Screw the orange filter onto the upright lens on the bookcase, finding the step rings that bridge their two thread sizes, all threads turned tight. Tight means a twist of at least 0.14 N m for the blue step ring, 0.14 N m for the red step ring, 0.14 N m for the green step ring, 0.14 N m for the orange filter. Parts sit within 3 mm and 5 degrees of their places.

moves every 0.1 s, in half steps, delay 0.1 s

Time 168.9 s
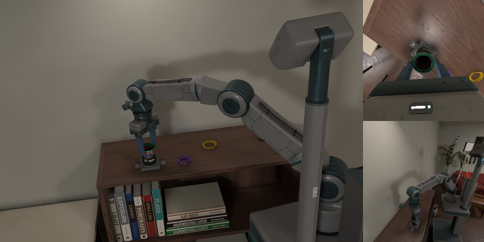C528 R449702569500600499567501574058e529639533

R499498502503606499500
R499498502503606497500
R501498503503608497500
R501498503501608498500
R501498503501606498500
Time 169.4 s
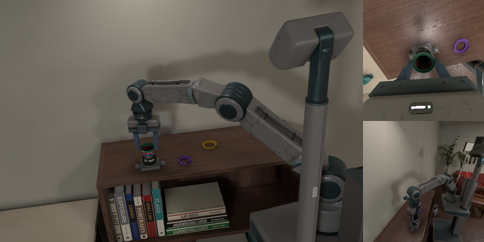C528 R449702569499600500599501483058e527639528

R501498503501604496500
R502498501501590498500
R502498501501570498512
R502498501499542497500
R502498501499512497500
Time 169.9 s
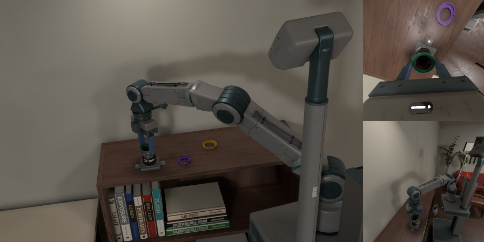C528 R449702569500600500555500417070e525640524

R502502501500460500500
R502502501500414500500
R502498501499396502500e505496510
R500500500499392502500
R501500498500392500500
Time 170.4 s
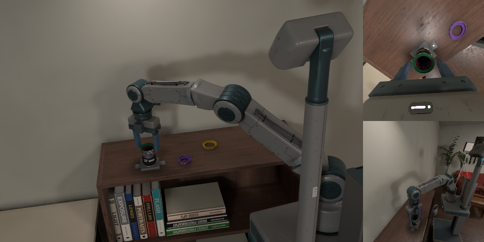C528 R449702570500600500592500462070e526640526

R502498501500392500500
R500498500498392499500
R500500500498392499500
R500502500500392500500
R502500501500392500500
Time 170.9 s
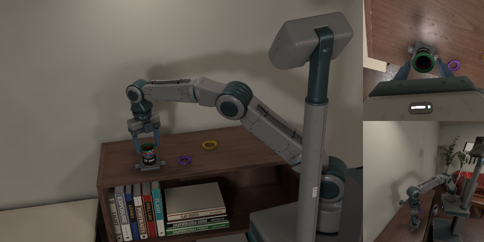C528 R449702569500600500581500559070e528639530

R502498501498392499500
R500500500497392501500
R500502500499392502500
R502500501500392500500
R500498500500392500500
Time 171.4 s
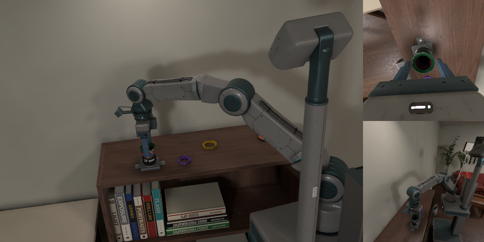C528 R449702569500600500491500600070e531638535

R500500500498392499500
R500500500498392499500
R500500500499392502500
R502500501499392502500e506498508
R503498499500394500500
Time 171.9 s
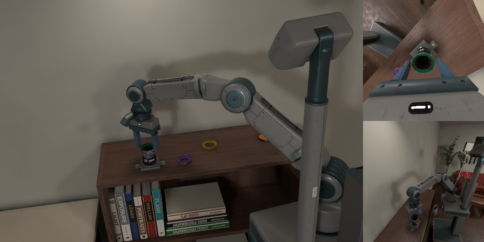C528 R449702569500600500410500544070e532639540

R500500500500410500500
R500500500498430499460
R500500500500458500460
R500500500500488500460
R502500501500538500490
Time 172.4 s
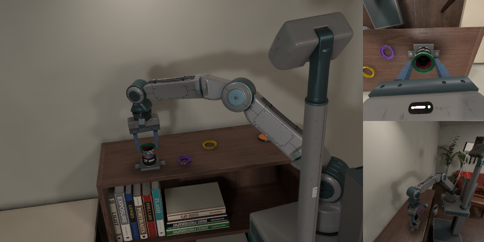C528 R449702569500600500402500481058e533640542

R502500501500586500490
R500500500502606501490
R500500500502608501500
R500500500502606501500
R500500500502606501500
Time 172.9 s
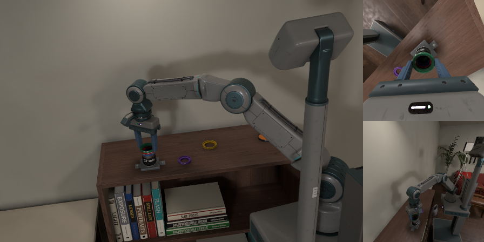C528 R449702569500600500420500559058e532639539

R500500500502608501500
R500500500502608501500
R500500500503608499500
R500500500503608499500
R500498500503608499500
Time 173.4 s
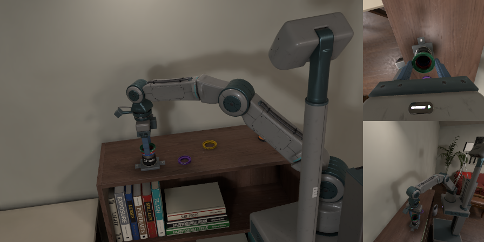C528 R449702569500600499508501600058e530639535

R499498502503606499500
R499498502503606499500
R501498503503608499500
R501498503503608497500
R501498503503608497500
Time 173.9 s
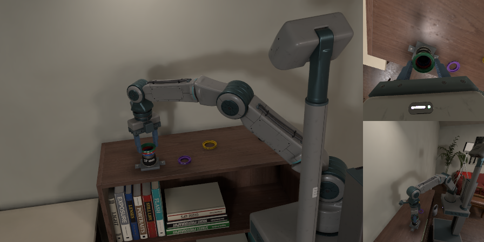C528 R449702569499600499589501545058e529639531

R502498501503608497500e486504477
R502498501503606499500
R502498501501606498500
R502498501501604498500
R502498501501590498500
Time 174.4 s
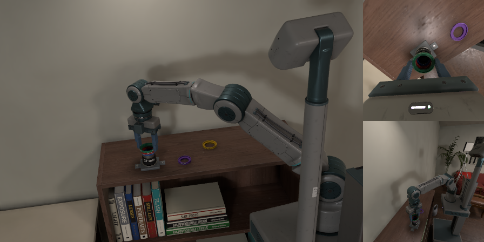C528 R449702569499600500586501449058e526639526

R502498501499572497500
R502498501498542499500
R502500501500518500500
R500500500
hold
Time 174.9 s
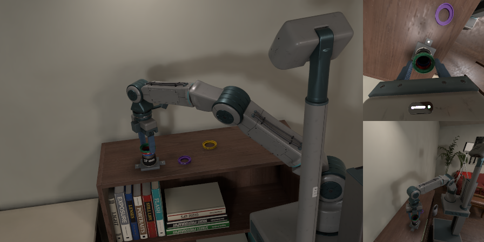C528 R449702569500600500557500418058e525640524

R500500500500502500515
hold
R500498500
hold
R502496501
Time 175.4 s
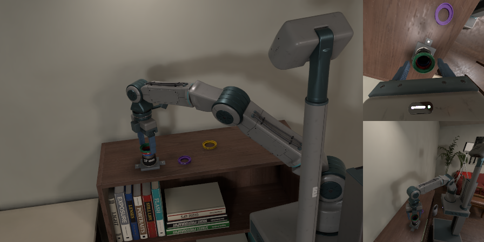C528 R449701569500600500556500417073e525641524

R504482501
R511464504501496503500
R542452513505484510500
R572450525512470521503
R587464530522462530500
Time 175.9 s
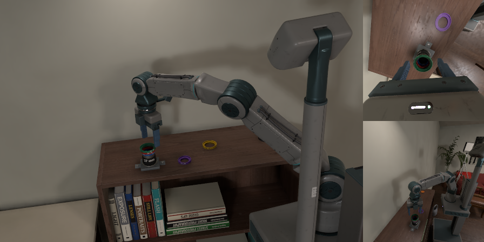C528 R455694572495600503563505422073e530635523

R589482530529460534500
R592496533540460534500
R602500541550458533500
R613502540555456526500
R618504539555458511503
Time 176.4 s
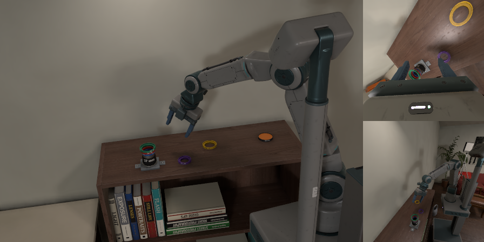C528 R481689582459587528578549462076e567610515

R618510539550462495500
R618514537543464478500
R623516537534466467500
R623518535529466461500
R623520535519464454500
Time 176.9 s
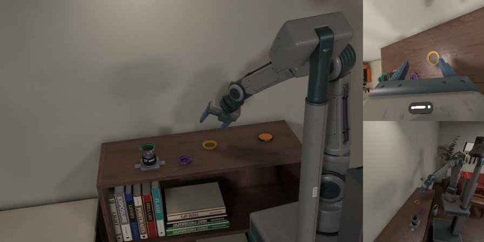C528 R514692592456578545589543513079e593605510

R626524532505462445500
R626528527487460441500
R622530524472458443500
R617534520464458449500
R610540516458456460500e405514554
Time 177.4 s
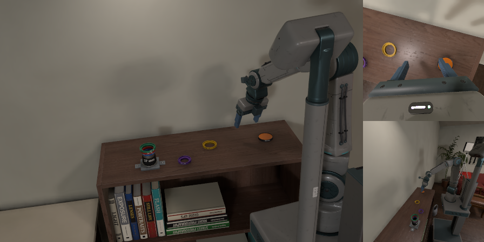C528 R548699600484595528587500549079e594605512

R590546514460462473500e404522564
R556550509471476485500
R532544504483488493500
R512526502493496496500
R503512499
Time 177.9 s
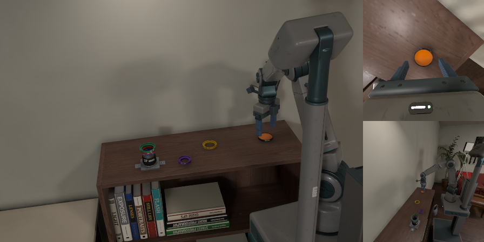C528 R566712603499600500573500569079e575610526

hold
R500502500
hold
hold
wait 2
R499512502
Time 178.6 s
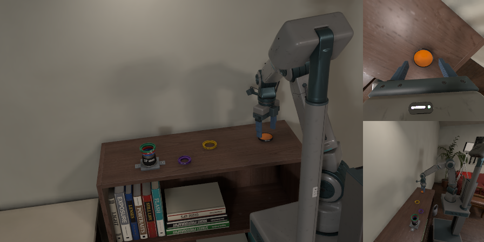C528 R566713603500600500573500568079e574610527

R497524501500500500495
R497526501
R499520502
R500514500
hold
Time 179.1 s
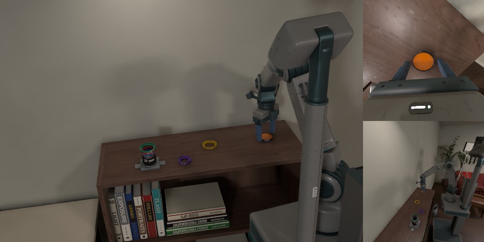C528 R566718603500600500573500568074e571612529

R500502500
R500500500500500500460
R500500500500500500460
R500500500500500500490
R502500501500500500490
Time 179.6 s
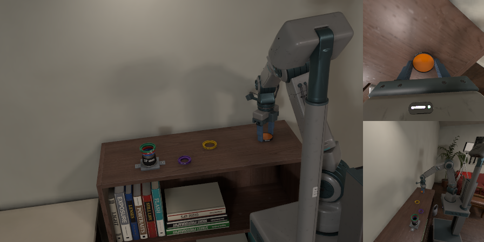C528 R565719603500600500573500569058e571612530

R502500501500500500490
hold
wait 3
R498480499
R490460497500496500500
R468440490500476500500
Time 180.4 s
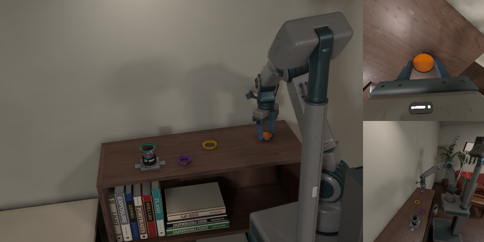C528 R565716603500600500573500569058e572611529

R438432483500454500500
R412440474500436500500
R394456471499426502500
R386468470499424502500
R384476468500424500500e469506492
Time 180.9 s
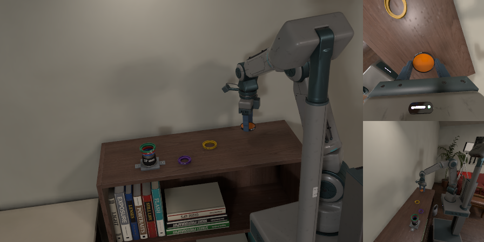C528 R544701597500600500528500596058e576609522

R384480468500422500500
R382482467499422502500
R384484469499422502500
R384484468499422502500
R383486467499424502500
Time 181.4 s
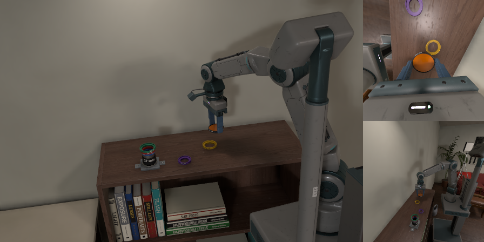C528 R512696588500600500455500589058e566611522

R382488467499424502500
R384490469499422502500e438532510
R384490469500422500500
R382490467500424500500
R382494467499424502500
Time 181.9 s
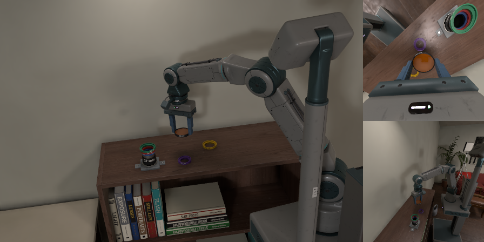C528 R479692578501600500407501536058e550619525

R388498469499428502500
R396502471499436502500
R415510477499456502500
R440516485499476502500
R467514492499490502500
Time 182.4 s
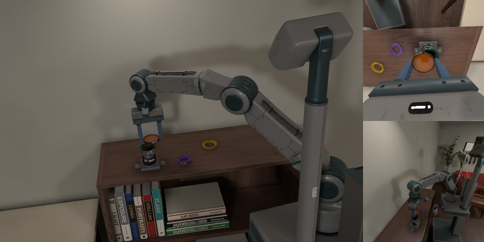C528 R452694570501600500402501481058e532635531

R489510496
hold
hold
R502500501
hold
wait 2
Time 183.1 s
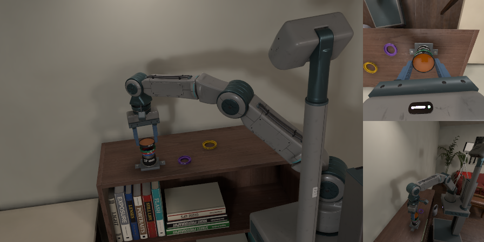C528 R449695569500600500402500479058e529639532

R500512500
R501522498
R500522500
R502514501500502500500
R500508500500514500500
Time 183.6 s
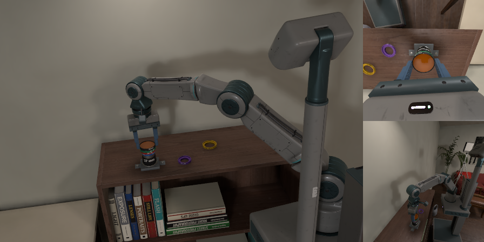C528 R449699569500600500402500479058e529639532

R500508500500534500500e493500487
R500508500500564500500e493500483
R500508500503590499500e493502483
R502508501501602498500e492504485
R502508501500604500500
